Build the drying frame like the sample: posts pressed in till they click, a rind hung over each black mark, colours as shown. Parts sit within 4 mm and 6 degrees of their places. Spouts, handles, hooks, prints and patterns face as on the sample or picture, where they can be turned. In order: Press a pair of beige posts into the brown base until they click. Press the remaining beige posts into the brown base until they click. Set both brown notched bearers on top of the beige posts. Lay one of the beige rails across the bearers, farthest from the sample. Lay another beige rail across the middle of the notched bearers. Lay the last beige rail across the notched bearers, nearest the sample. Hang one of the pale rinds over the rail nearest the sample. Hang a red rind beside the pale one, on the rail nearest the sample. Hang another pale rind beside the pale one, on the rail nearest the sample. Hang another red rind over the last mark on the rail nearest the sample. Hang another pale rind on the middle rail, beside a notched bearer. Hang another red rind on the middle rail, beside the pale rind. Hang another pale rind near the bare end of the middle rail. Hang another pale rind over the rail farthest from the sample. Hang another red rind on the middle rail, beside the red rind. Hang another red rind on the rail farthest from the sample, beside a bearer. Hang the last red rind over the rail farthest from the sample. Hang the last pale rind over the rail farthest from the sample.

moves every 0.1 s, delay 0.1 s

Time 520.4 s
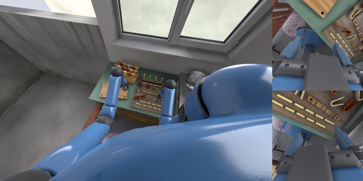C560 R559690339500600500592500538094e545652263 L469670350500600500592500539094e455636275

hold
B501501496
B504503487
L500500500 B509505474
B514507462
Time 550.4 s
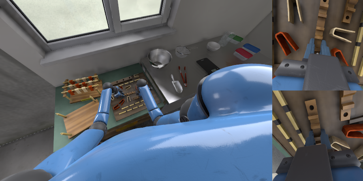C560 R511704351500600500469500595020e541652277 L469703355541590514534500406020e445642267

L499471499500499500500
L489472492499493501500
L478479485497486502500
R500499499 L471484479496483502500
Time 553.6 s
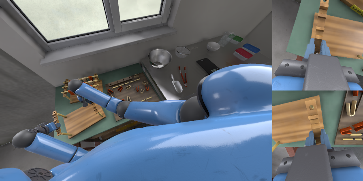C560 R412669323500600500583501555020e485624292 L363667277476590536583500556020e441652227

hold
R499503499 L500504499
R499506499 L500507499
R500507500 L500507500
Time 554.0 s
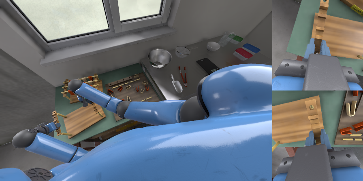C560 R412669323500600499583501556020e485624292 L363668277476590536583500556020e442652226

R500508500 L500507500
R500509500 L500509500
R500510500 L501511499
R501513499 L500513499
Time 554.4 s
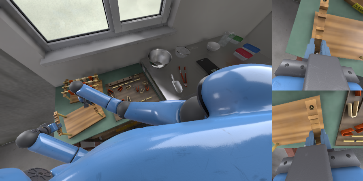C560 R412673323499600500583501555020e485625292 L363671277476590536583500555020e443652226

R500513499 L500513500
R500510499 L500511500
hold
hold
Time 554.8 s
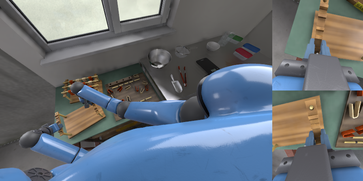C560 R411675323499600500583501555020e483625293 L361674277475590536583501556020e443652226

R500505499 L500506500
R500501499499500499514 L500502500499500499514
R500500499 L500501500
hold
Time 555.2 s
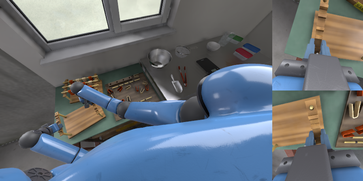C560 R412675323500600500583500555020e485625292 L362673277475590536583500556020e444652225

hold
hold
hold
R500498501500500500488 L500497500
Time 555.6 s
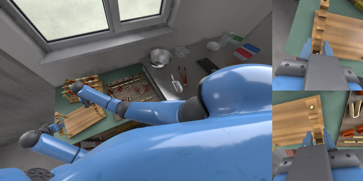C560 R412675323500600499583500555034e485625292 L363674277476590536583500556034e444652225

R500487501500499501500 L500486500501500500500
R502477500500497501500 L500473501503500500500
R509479500500492503500 L500462502508501502500
R516487501500487506500 L500454503514502503500
